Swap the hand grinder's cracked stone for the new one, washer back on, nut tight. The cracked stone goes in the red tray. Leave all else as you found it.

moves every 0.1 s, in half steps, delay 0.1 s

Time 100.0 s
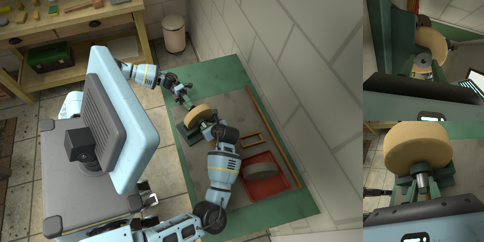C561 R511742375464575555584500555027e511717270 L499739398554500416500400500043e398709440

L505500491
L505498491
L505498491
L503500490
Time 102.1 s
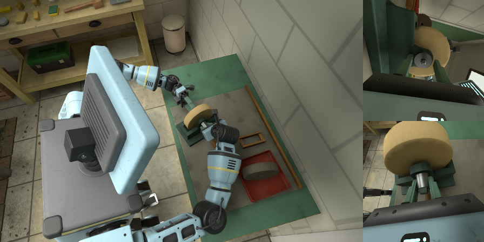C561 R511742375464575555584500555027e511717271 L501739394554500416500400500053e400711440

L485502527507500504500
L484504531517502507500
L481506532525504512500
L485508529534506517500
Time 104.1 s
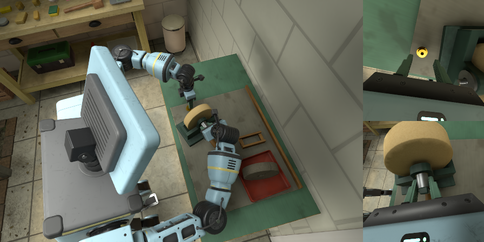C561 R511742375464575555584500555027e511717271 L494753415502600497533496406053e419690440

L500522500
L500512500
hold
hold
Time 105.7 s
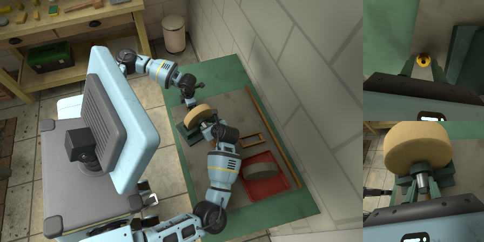C561 R511742375464575555584500555027e511717271 L494764415500600500533500406042e422695439

L500500500500500500480
hold
hold
hold
L498498499
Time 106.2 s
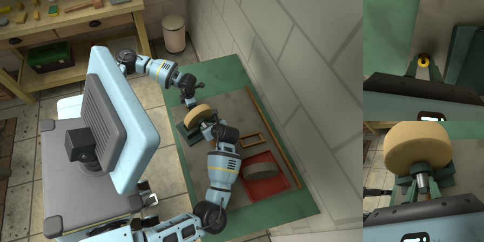C561 R511742375464575555584500555027e511717271 L494764415500600500533500406026e422695439

L498492499498498499500
L501486498494498500500
L499478496487494500500
L497472495480490498500
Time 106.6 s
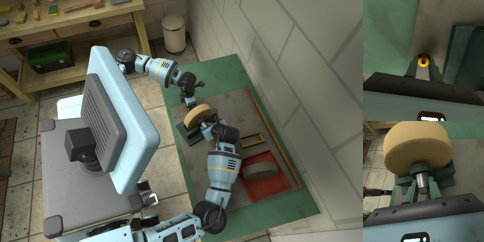C561 R511742375464575555584500555027e511717271 L494762415500600497534497406026e421694439

L498468493470486497500
L497468491461482496500e475494507
L495472488457480497500
L497476489453478498500
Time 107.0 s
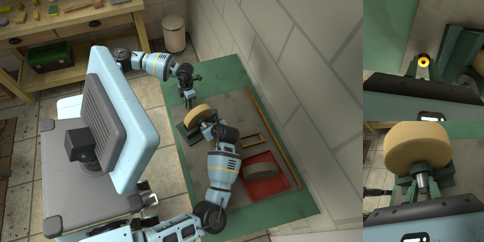C561 R511742375464575555584500555027e511717270 L493755413505596473545474414026e416693441

L496482486451478497500
L498480487451478495500
L497480489453478496500
L497478489453478498500
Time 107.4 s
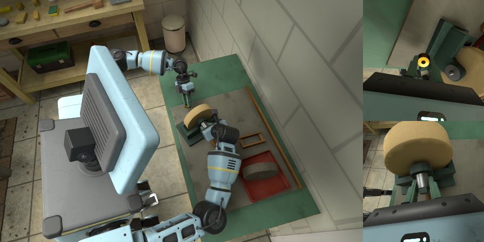C561 R511742375464575555584500555027e511717270 L493751411514580442556445438026e409696442

L496478486451478497500
L496480486451478495500
L497480489451476495500
L497478489453478498500
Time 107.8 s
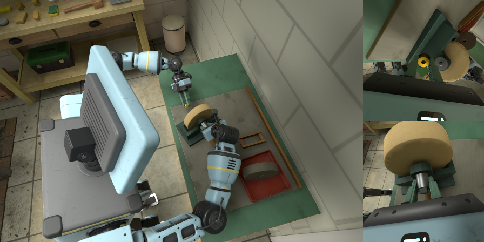C561 R511742375464575555584500555027e511717270 L492746408529554421562427472026e403699442

L498478487453478498500
L498478487453478496500
L499476485453478496500
L499474483457480497500
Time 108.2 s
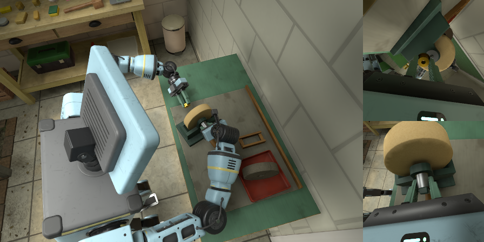C561 R511742375464575555584500555027e511717270 L492742406544523413561421510026e397703442

L503478484465484497500
L505480485473488498500
L504486487484494497500
L504492489
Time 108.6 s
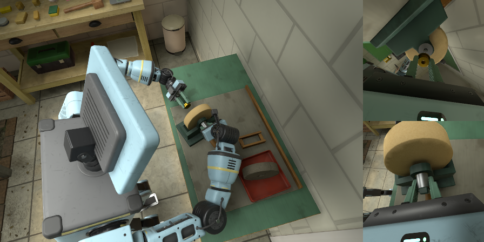C561 R511742375464575555584500555027e511717271 L493737402554502416557426535026e393705441

L502496492498498499500
hold
hold
hold
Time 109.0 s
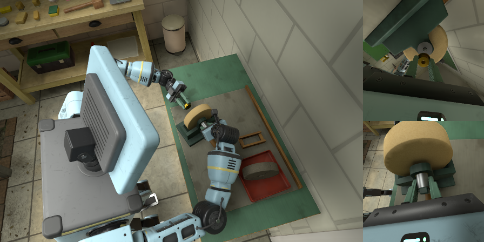C561 R511742375464575555584500555027e511717271 L493737401555500416556426537026e393705441

L502500501
L504502499e510498501
L506504500
L508506501
L508506501
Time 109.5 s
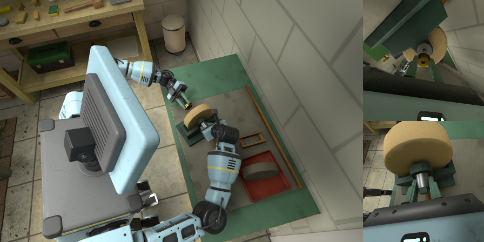C561 R511742375464575555584500555027e511717271 L494737401555500416556426536026e394705441

L509506499
L509506497
L509504497
L508504496
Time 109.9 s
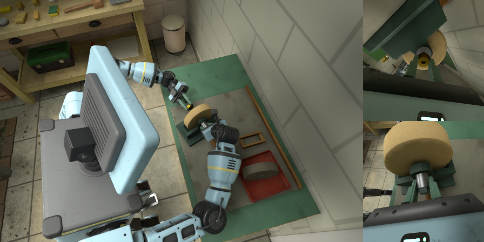C561 R511742375464575555584500555027e511717271 L496739401555500416556426536026e396707441

L506502494
L507500492
L505500491
L505500491
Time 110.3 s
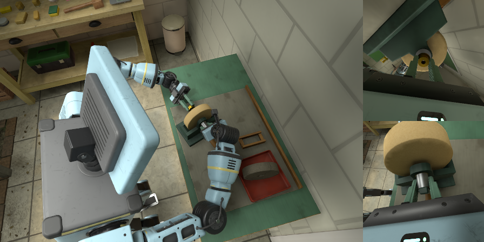C561 R511742375464575555584500555027e511717271 L498739399555500416556426537026e397707441

L505500491
L505498491
L505500491
L500500500
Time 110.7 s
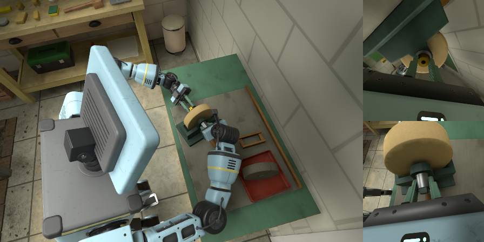C561 R511742375464575555584500555027e511717271 L499739398555500416556426536026e398708441

hold
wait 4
L500500500504500495500
L500500500522500463500
L500500500544500428500
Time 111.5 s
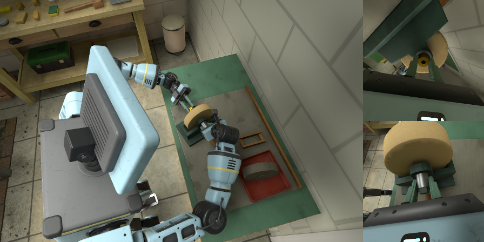C561 R511742375464575555584500555027e511717270 L499739398555501416555425535026e398708441

L500500500555500413500
L500500500556500411500
L501500498556500411500
L501500498558500411500e497510497
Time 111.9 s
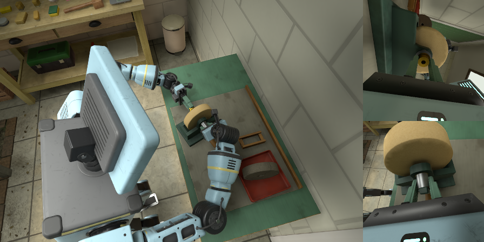C561 R511742375464575555584500555027e511717270 L499739398555500416493400496026e397711440

L501500498558500409500
L501500498558500411500
L501500498558500411500
L501500498558500411500
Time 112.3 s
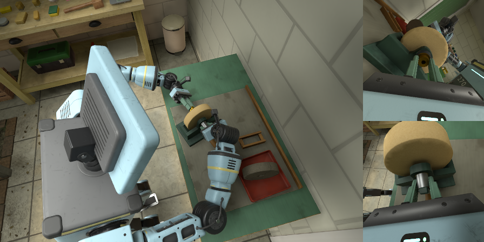C561 R511742375464575555584500555027e511717270 L499739398554500416435437458026e396715439

L501500498558500411500e495510496
L501500498558500411500
L501500498558500411500
L501500498558500411500
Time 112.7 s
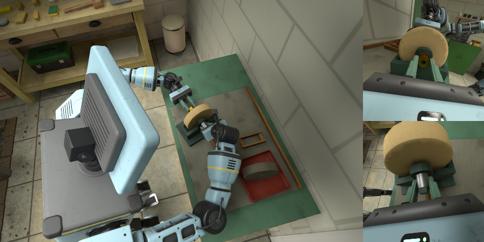C561 R511742375464575555584500555027e511717270 L499739398554500416416502446026e395718437

L501500498558500411500
L501500498558500411500e495520490
L501500498558500411500
L501498496554500416500e497542478
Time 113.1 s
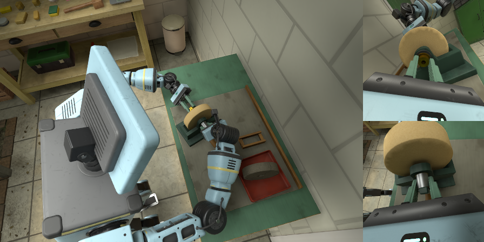C561 R511742375464575555584500555027e511717270 L499739398555500416443573463026e394723435

L501500498533500448500
hold
L501500498503500499500
hold
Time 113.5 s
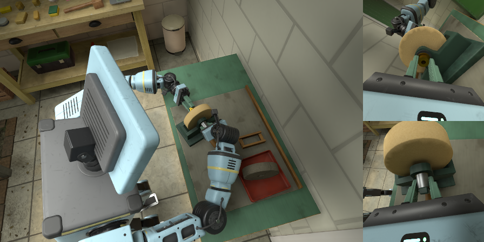C561 R511742375464575555584500555027e511717270 L499739398555500416477596485026e393729432

L501500498498500508513
L501500498477500541500
L501500498453500575500
L500498500444500591500
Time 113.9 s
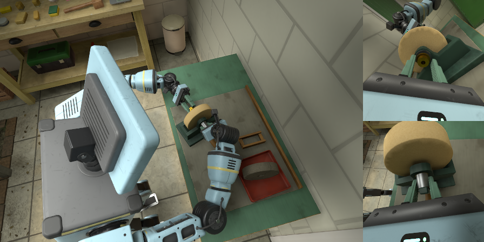C561 R511742375464575555584500555027e511717271 L499739397555501416459587474039e393728433

L500500500441500594500
L500500500441498593500
L499500502441498594500
L499498502441500593500
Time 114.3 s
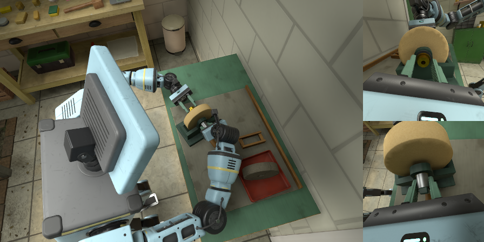C561 R511742375464575555584500555027e511717271 L499739397555501416418522447039e394723435

L498500499441500593500e507474511
L498500499441500593500
L500500500441500593500
L500502500441500593500
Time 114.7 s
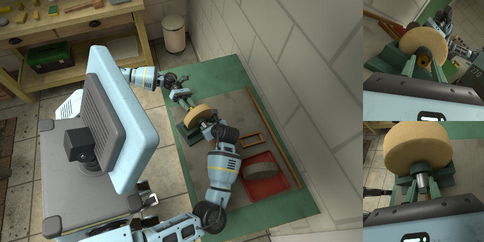C561 R511742375464575555584500555027e511717271 L499739397554500416432442456039e395717438

L500500500441500593500
L500498500441500594500
L500498500441500594500e506478508
L500500500443500593500
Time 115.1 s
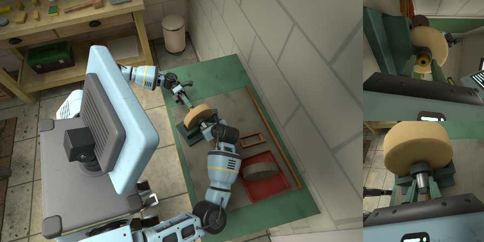C561 R511742375464575555584500555027e511717271 L499739397554500416490401494039e396714439

L499500502443500593500
L500500500441500594500
L500500500441500594500
L500500500441500593500
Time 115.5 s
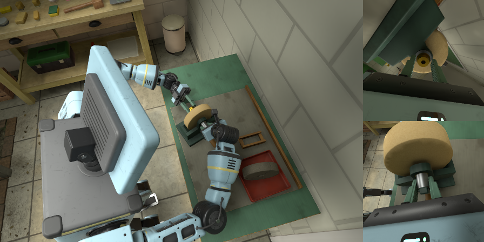C561 R511742375464575555584500555027e511717271 L499739397554500416555425536039e398710440

L500500500441500593500
L498500499441500594500e505482504
L499500502441500594500
L499500502441500593500
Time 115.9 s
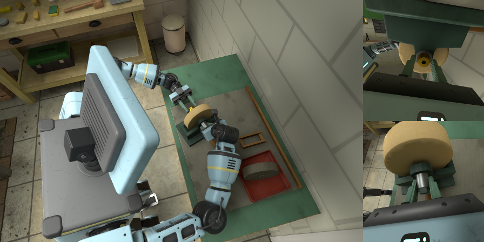C561 R511742375464575555584500555027e511717271 L499739397554500416583489554039e399707441

L500500500441500593500
L500498500441500593500
L500500500443500593500
L500500500441500593500
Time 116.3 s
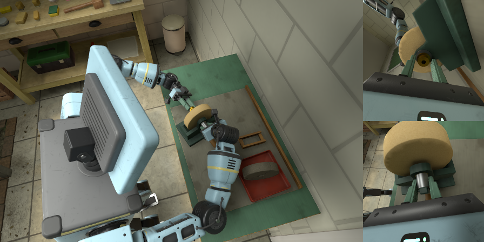C561 R511742375464575555584500555027e511717271 L499739398555500416557573537039e400705441

L500500500446500586500e510486503
L501500498466500554500
L501498498488500519500
L498500499
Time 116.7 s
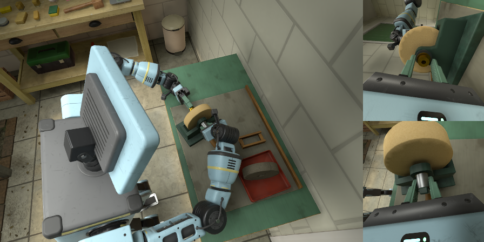C561 R511742375464575555584500555027e511717271 L499739398555500416513599509039e401702442

L498500499500500500500
R500498500502500501500 L500500500
L500500500501500498482
L500500500508500488500
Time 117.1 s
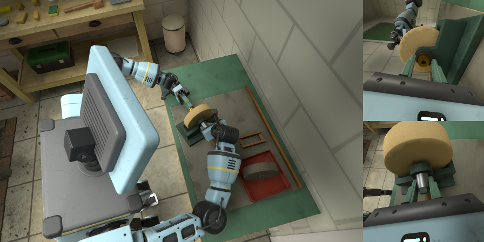C561 R511742375464575555584500555027e511717271 L499739398555500416512599509039e401702442

L500500500517500474500
L500500500534500446500
L500500500550500421500
L500498500558500411500
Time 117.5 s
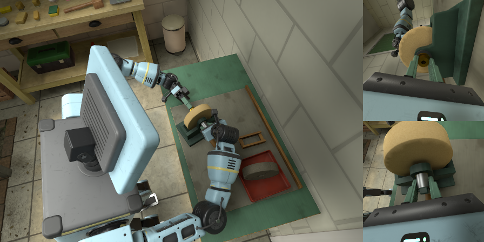C561 R511742375464575555584500555027e511717271 L499739398555500416541587527026e400703442

L500498500558500409500
L500498500559500407500e498506499
L500500500558500409500
L500500500558500409500
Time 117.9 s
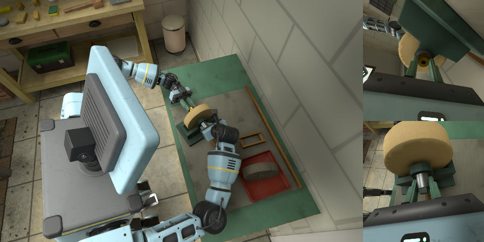C561 R511742375464575555584500555027e511717270 L499739398555500416581524553026e399706441

L500500500558500409500
L500498500558500409500
L500500500558500409500
L500500500558500409500
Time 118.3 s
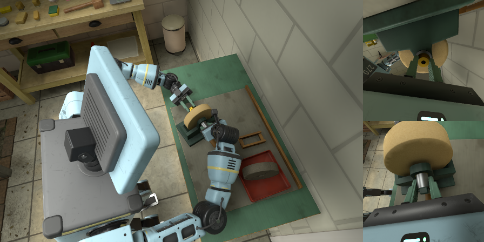C561 R511742375464575555584500555027e511717270 L499739398554500416571446546026e398709440

L500500500558500409500
L500500500559498407500e494506498
L500500500559498407500
L500500500558500409500
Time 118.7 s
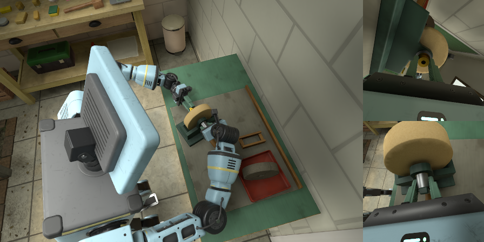C561 R511742375464575555584500555027e511717271 L499739398554500416523404515026e397712440

L500500500558500409500
L500500500559498407500
L500500500558498409500
L500500500558498409500
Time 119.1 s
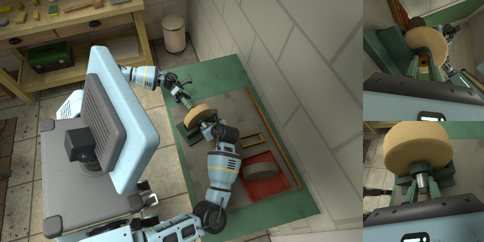C561 R511742375464575555584500555027e511717271 L499739397554500416450420468026e396715439

L500500500558498409500e494512494
L500500500558500409500
L500500500559500407500
L500502500558498409500
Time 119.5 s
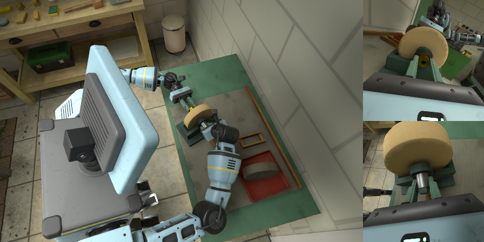C561 R511742375464575555584500555027e511717271 L499739397554501416416489447026e395719437

L500500500558498409500
L502500501559500407500e497522491
L502500501558500409500
L502500501556498409500
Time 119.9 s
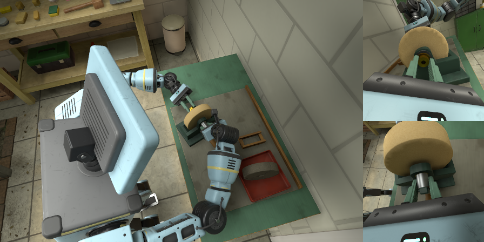C561 R511742375464575555584500555027e511717271 L499739397554501416436565459026e394724434

L502500501554500414500e497540478
L502500501533500448500
L502500501512498483500
hold
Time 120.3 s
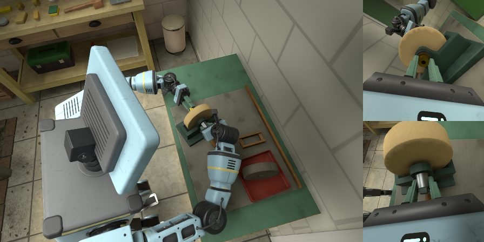C561 R511742375464575555584500554027e511717270 L499739397554500416477596485026e394731431

hold
L502500501475498540513
L500500500450498579500
L500500500441500594500
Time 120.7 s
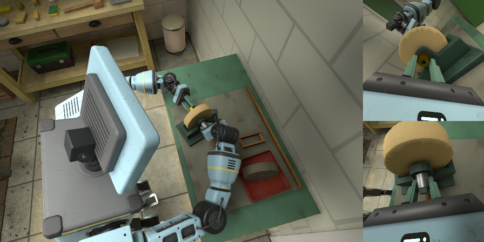C561 R511742375464575555584500555027e511717271 L499739397555500416459587474038e393730431

L500500500441500594500
L500500500441500593500
L498500499441500593500
L500500500441500593500e504468514
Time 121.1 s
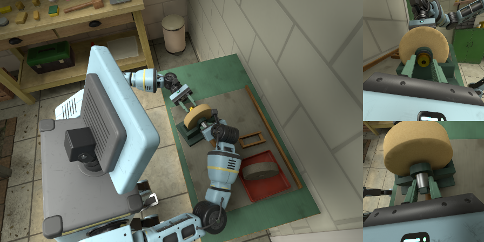C561 R511742375464575555584500555027e511717271 L499739397554500416418522447039e394725435

L500500500441500594500
L500500500443500593500
L498500499443500593500
L500498500441498593500
